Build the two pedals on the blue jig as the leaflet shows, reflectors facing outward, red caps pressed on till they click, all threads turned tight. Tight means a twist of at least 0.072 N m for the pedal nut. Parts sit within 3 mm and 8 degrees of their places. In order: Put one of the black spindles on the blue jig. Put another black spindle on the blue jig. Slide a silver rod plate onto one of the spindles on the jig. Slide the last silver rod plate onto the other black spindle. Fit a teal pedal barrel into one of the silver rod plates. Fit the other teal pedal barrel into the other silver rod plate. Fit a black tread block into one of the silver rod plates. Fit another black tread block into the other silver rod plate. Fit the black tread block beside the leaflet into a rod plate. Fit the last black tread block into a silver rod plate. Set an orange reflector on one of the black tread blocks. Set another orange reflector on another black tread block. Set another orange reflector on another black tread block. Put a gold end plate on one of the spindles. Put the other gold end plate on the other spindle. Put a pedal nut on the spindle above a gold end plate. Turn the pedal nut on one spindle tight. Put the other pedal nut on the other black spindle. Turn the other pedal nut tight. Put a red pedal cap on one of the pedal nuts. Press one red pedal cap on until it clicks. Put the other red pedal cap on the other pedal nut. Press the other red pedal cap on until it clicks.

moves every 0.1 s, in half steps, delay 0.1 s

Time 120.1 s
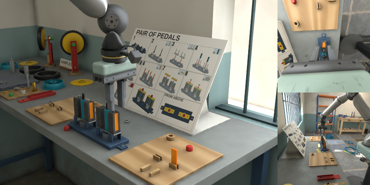C518 R487584470500600501434501425026e413474467

R565508435498420499500
R570514432498408499500
R567518435500406500500
R564520437500408500500
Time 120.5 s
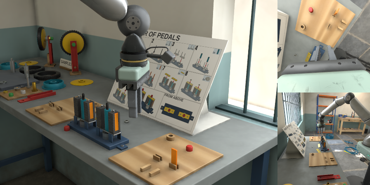C518 R501586455500600500490500401026e424485455

R567522435500408500500
R563526440501418498500
R553526448499436497500
R540520460499454497500
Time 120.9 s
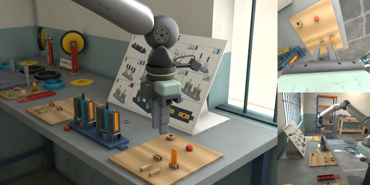C518 R516592442500600500552500415026e433499444

R527516475500472500500
R513512485500486500500
hold
hold
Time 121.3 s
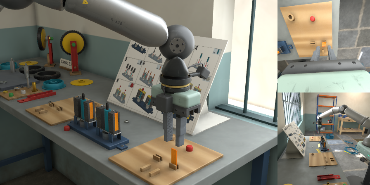C518 R521595437500600500568500426026e436505441

hold
R499512502500500500506
R499524502
R500524500
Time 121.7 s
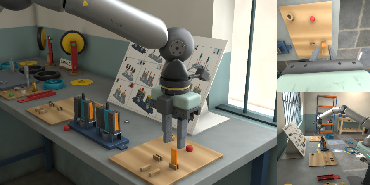C518 R521597437500600500568500426032e436506441

R500516500
R500508500
hold
hold
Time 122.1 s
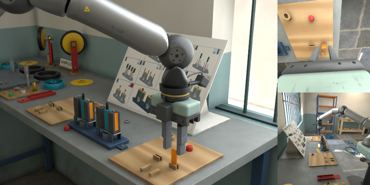C518 R521600437500600500568500426032e437507441

R500500500500500500468
hold
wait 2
R500498500
R500482500
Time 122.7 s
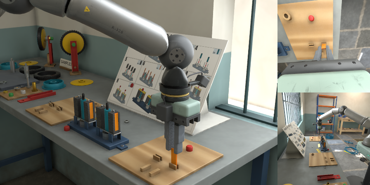C518 R521600437500600500568500426015e437507441

R497464503500496500500
R484454518500486500500
R468450534500472500500
R450444551500456500500
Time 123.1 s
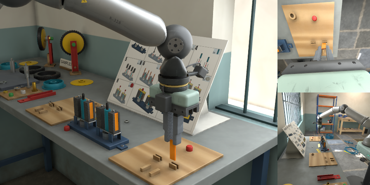C518 R518592440500600500573500432015e432498442

R436442561500446500500
R432444568500436500500
R431448572499430502500
R429452572499428502500e446442504
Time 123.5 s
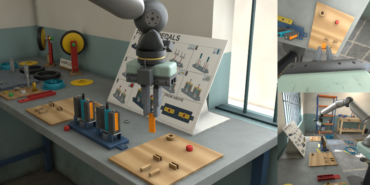C518 R504579454501600500596499471015e420481445

R426456573499426502500
R426460575499428502500
R427468577500430500500
R428480574500436500500
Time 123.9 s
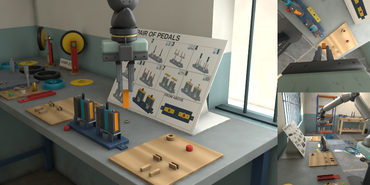C518 R487570470500600499596500527015e408469447

R432494568501446503500
R446512556501458503500
R463528538500470500500
R478532522500480500500
